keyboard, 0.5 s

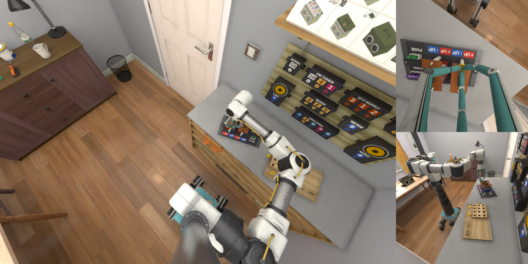R 221 942 460, 0 100 0, -74 0 67, 8, tips 0 -11 200, 9 4 199, -8 5 199. Base. Camera 1045, 0 92 40, 100 0 0

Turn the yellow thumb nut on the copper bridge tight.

> a1 e63 z3 thumb 0 1 0 index -2 2 0 middle -2 0 0
